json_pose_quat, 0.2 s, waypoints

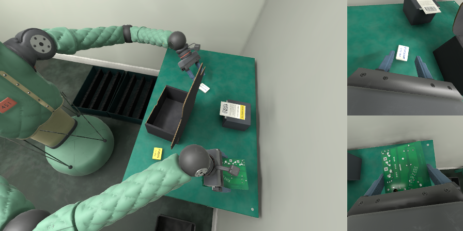R 1073 116 110, 59 24 -77, 37 -93 0, 105. L 806 534 66, 74 -24 -62, -31 -95 0, 56. Base. Camera 937 -53 733, -20 42 -88, 90 44 1
{"right": {"position": [1.073, 0.116, 0.110], "rotation": [0.064, -0.923, -0.180, -0.335], "gripper": 0.105}, "left": {"position": [0.806, 0.534, 0.066], "rotation": [0.067, 0.890, -0.142, 0.429], "gripper": 0.056}, "base": [0.000, 0.000, 0.000]}

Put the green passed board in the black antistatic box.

{"right": {"position": [1.073, 0.116, 0.115], "rotation": [0.065, -0.923, -0.180, -0.335], "gripper": 0.100}, "left": {"rotation": [0.067, 0.890, -0.143, 0.428]}}
